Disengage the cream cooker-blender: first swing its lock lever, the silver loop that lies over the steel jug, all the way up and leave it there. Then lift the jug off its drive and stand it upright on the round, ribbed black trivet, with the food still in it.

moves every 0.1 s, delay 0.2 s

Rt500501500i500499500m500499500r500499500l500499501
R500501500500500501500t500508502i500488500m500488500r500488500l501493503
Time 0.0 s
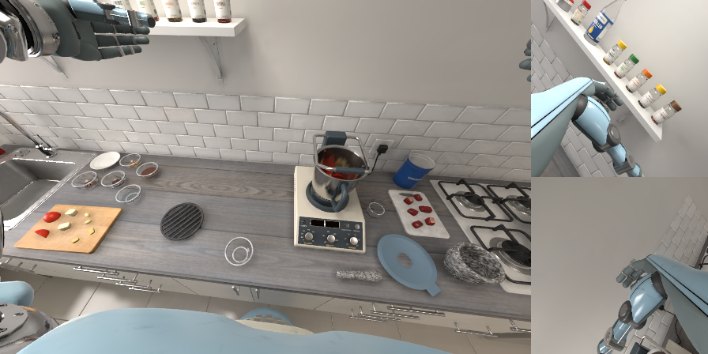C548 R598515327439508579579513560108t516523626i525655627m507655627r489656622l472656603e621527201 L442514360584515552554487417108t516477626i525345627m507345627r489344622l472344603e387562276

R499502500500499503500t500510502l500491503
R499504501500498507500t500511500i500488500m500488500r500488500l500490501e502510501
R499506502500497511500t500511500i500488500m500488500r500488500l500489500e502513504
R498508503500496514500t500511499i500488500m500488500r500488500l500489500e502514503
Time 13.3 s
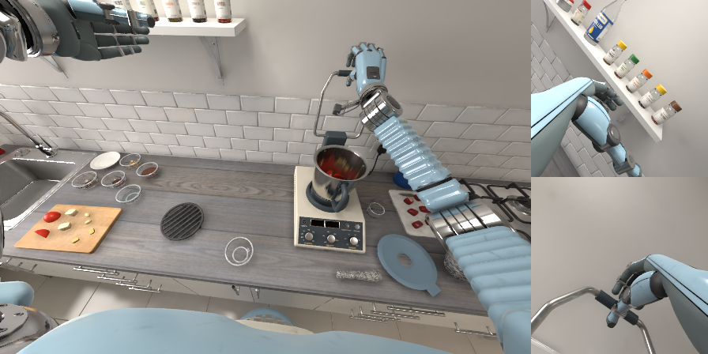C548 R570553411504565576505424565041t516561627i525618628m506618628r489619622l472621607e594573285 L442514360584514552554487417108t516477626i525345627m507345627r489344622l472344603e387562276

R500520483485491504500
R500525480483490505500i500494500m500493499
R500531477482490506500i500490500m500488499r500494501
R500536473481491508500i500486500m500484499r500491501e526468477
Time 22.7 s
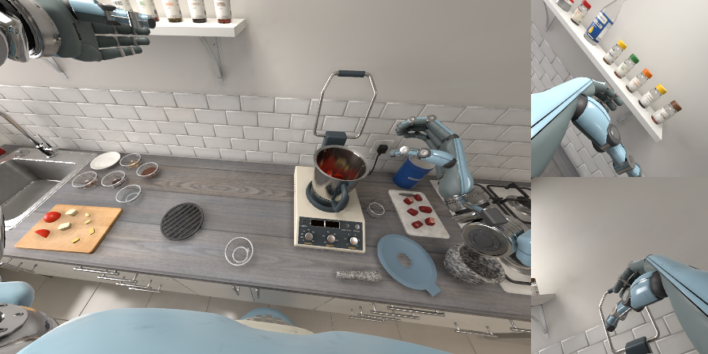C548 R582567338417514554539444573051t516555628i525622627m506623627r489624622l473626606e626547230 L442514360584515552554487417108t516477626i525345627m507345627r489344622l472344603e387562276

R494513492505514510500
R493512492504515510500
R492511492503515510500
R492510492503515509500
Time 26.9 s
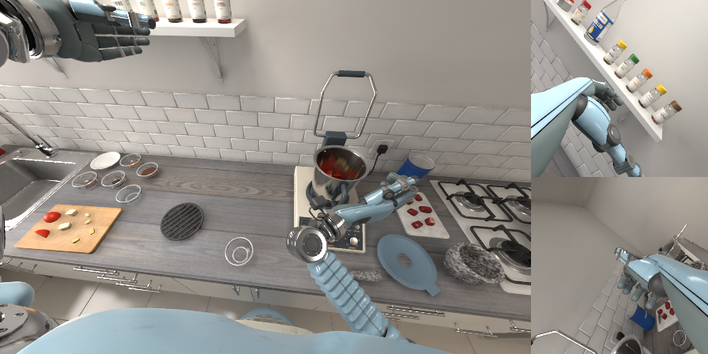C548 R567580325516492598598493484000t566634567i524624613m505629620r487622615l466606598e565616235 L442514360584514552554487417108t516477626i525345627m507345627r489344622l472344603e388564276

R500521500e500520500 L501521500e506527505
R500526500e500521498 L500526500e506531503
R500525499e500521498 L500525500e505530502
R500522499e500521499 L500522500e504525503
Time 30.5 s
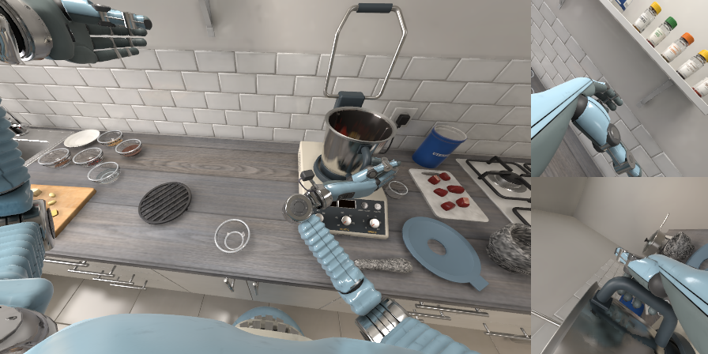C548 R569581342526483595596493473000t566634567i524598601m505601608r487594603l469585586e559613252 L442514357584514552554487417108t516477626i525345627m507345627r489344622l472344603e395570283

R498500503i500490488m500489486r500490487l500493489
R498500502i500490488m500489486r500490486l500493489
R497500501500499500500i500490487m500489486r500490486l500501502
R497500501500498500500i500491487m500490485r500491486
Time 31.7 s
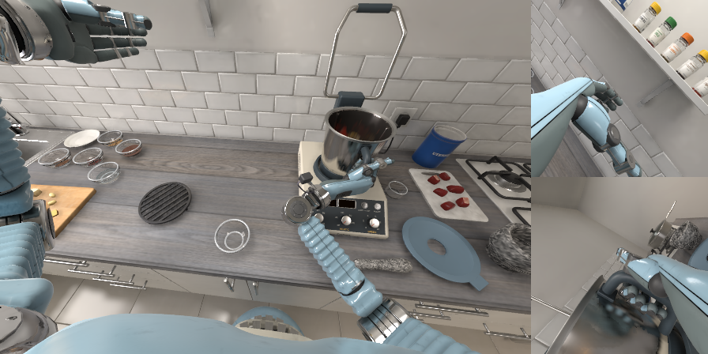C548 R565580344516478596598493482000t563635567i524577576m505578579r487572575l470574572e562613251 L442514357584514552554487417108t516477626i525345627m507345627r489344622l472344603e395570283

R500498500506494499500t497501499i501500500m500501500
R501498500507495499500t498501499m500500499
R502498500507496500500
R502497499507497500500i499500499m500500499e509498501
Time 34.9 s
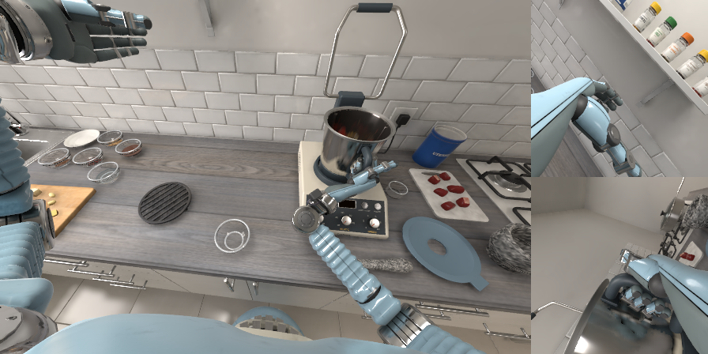C548 R565578344502461592600492494000t556638564i524570566m505572568r487571562l470573566e569612249 L442514357584514552554487417108t516477626i525345627m507345627r489344622l472344603e395570283

Ri500500498
Ri500500498m500500497r500500498l499500499
Ri500500498
Ri500500498
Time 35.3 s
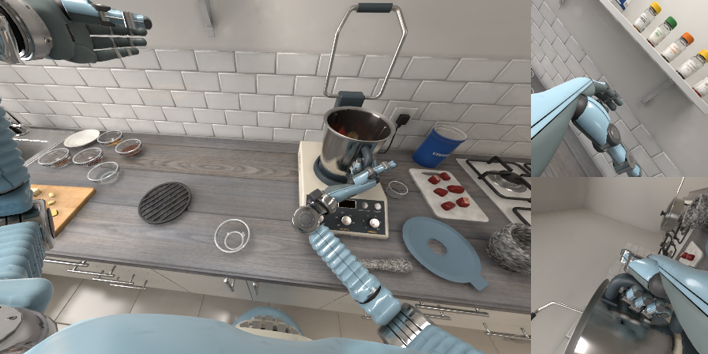C548 R565578344502461592600492495000t556638564i524570564m505572566r488570561l470573565e569612249 L442514357584514552554487417108t516477626i525345627m507345627r489344622l472344603e395570283

Ri500500498m500500497r499500498l500500499
Ri500500498
hold
Ri500500498m500500498r500500498l500500499
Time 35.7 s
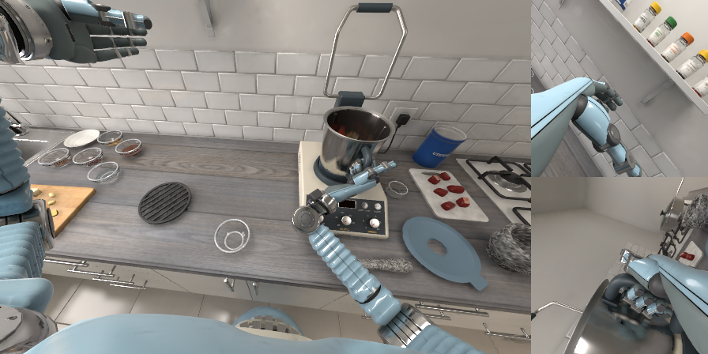C548 R565578344502461592600492495000t556638564i524570562m505570564r487569560l469573564e569612249 L442514357584514552554487417108t516477626i525345627m507345627r489344622l472344603e395570283

Rm500500498
Ri501500498
Rm500500498r500500498l500500499
Ri500500498m500500498
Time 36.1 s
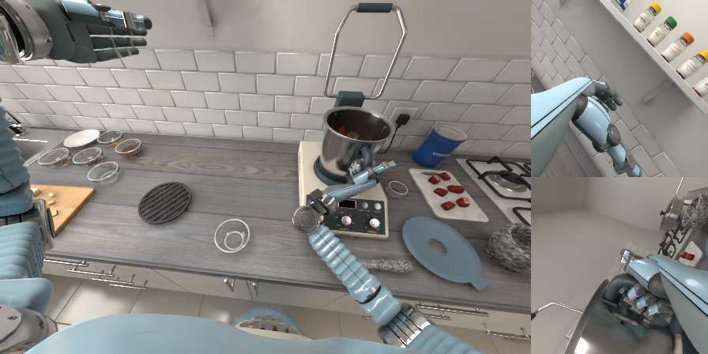C548 R565578344502461592600493495000t556638564i524570561m505569563r487568559l469573563e569612249 L442514357584514552554487417108t516477626i525345627m507345627r489344622l472344603e395570283

Rm500500498
Ri500500498m500500498r500500498l500500499
hold
hold
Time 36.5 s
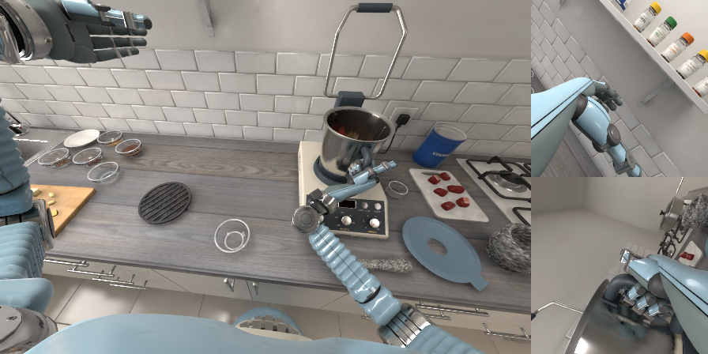C548 R565578344502461592600493495000t556638564i524569559m505568561r487568559l469573562e569612249 L442514357584514552554487417108t516477626i525345627m507345627r489344622l472344603e395570283

Rm500500498
hold
hold
Rm500500498
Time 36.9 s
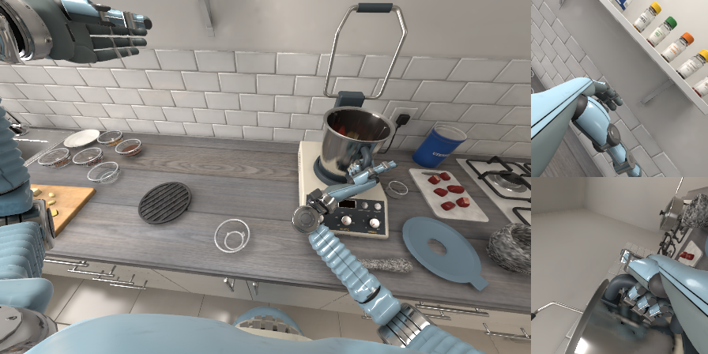C548 R565578344502461592600493495000t556638564i524569559m505567560r487567558l469573561e569612249 L442514357584514552554487417108t516477626i525345627m507345627r489344622l472344603e395570283

hold
hold
Rm500500498
hold
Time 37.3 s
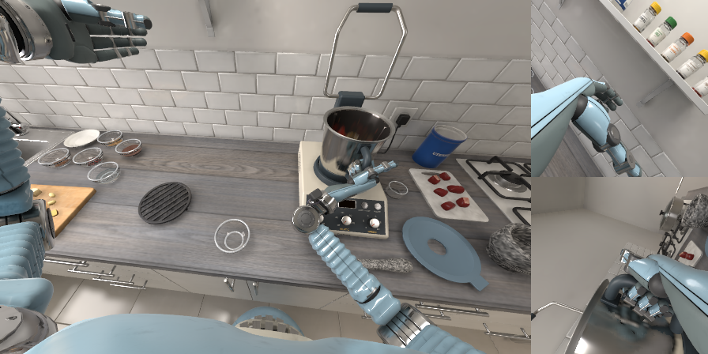C548 R565578344502461592600493495000t556638564i524569559m505567558r487567558l469573561e569612249 L442514357584514552554487417108t516477626i525345627m507345627r489344622l472344603e395570283

hold
Rm500500498
hold
Rl500500499
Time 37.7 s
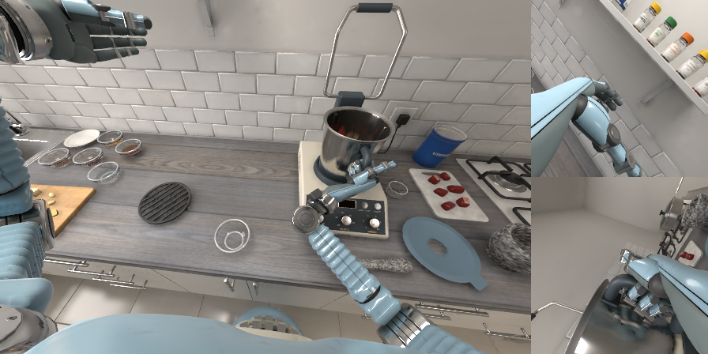C548 R565578344502461592600493495000t556638564i524569559m505566557r487567558l469573561e569612249 L442514357584514552554487417108t516477626i525345627m507345627r489344622l472344603e395570283

Rm500501498
hold
hold
hold
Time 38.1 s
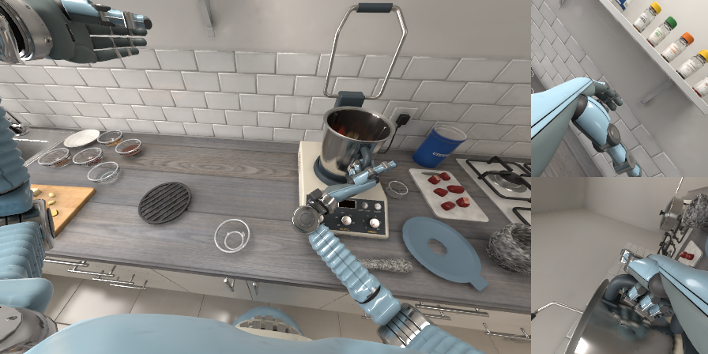C548 R565578344502460592600493495000t556638564i524569559m505566555r487567558l469573561e569612249 L442514357584514552554487417108t516477626i525345627m507345627r489344622l472344603e395570283

Rm500500498
hold
Ri500500499
Rm500501499
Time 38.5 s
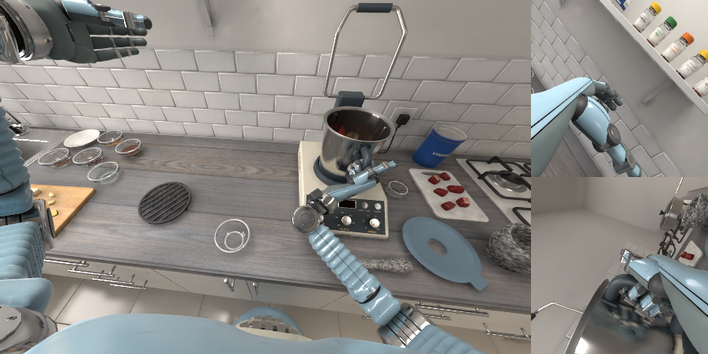C548 R565578344502460592600493495000t556638564i524569559m505566554r487567558l469573561e569612249 L442514357584514552554487417108t516477626i525345627m507345627r489344622l472344603e395570283

hold
Ri500500498
Ri500501501m500501502r500500501
Rm500501501
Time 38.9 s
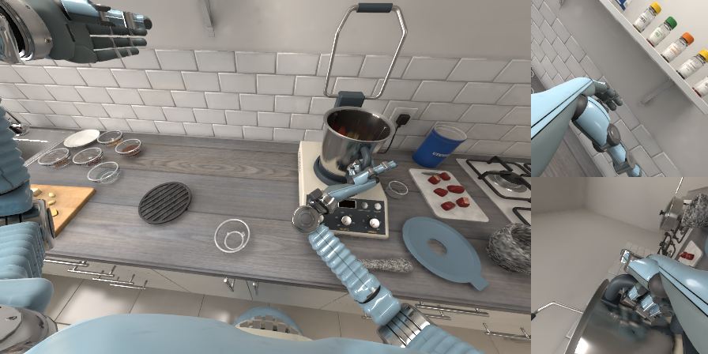C548 R565578344502460592600493495000t556638564i524569558m505565554r487567558l469573561e569612249 L442514357584514552554487417108t516477626i525345627m507345627r489344622l472344603e395570283

Ri500501501m500501501
Ri500501501m500501501
hold
Rm500501501r500501501
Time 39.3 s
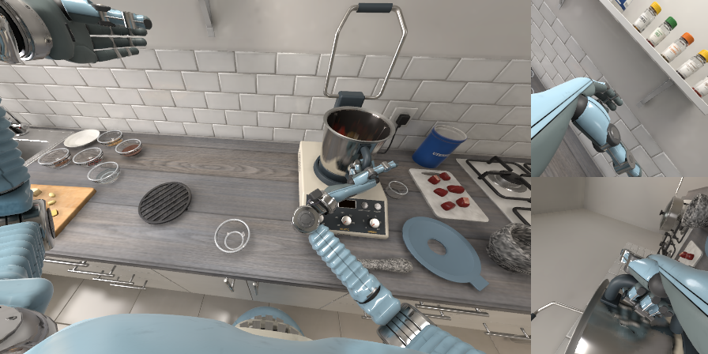C548 R565578344502460592600493495000t556638564i524569559m505566555r487567559l469573561e569612249 L442514357584514552554487417108t516477626i525345627m507345627r489344622l472344603e395570283

Ri500500496m500501497r500501497l500500499
hold
Rr500500497
hold
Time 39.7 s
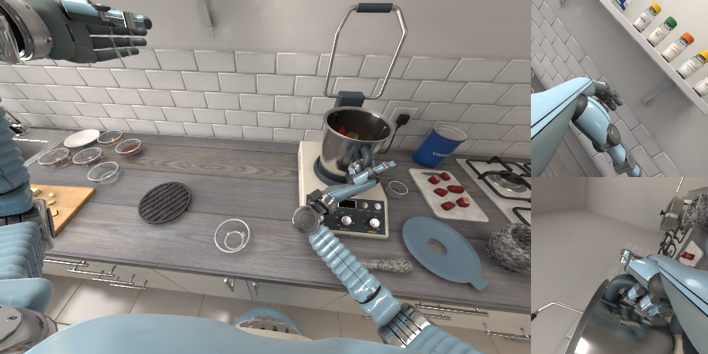C548 R565578344502460592600493495000t556638564i524569559m505566555r487567558l469573560e569612249 L442514357584514552554487417108t516477626i525345627m507345627r489344622l472344603e395570283

Rr500500498l500500499
hold
hold
Rr500500498
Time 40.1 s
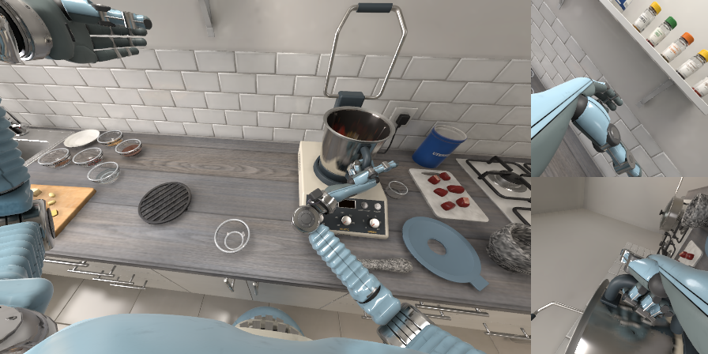C548 R565578344502460592600493495000t556638564i524569557m505566554r487566556l469573560e569612249 L442514357584514552554487417108t516477626i525345627m507345627r489344622l472344603e395570283

hold
hold
Rr500500498
hold
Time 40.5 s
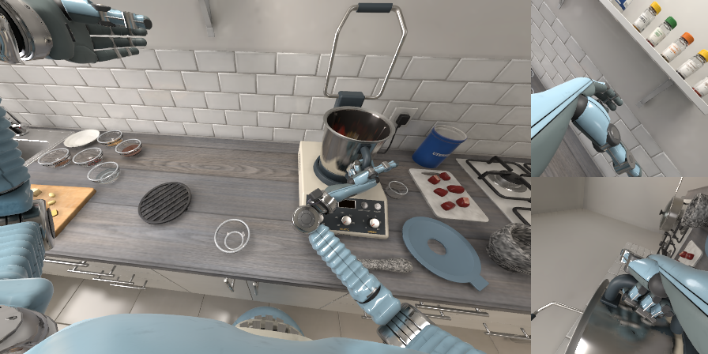C548 R565578344502460592600493495000t556638564i524569557m505566554r487565555l469573560e569612249 L442514357584514552554487417108t516477626i525345627m507345627r489344622l472344603e395570283

hold
Rr500501498
hold
hold
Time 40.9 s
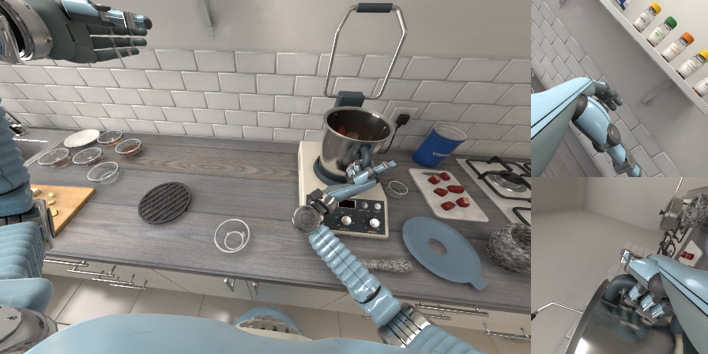C548 R565578344502460592600493495000t556638564i524569557m505566554r487565554l469573560e569612249 L442514357584514552554487417108t516477626i525345627m507345627r489344622l472344603e395570283

Rr500500498
hold
hold
Rr500501498
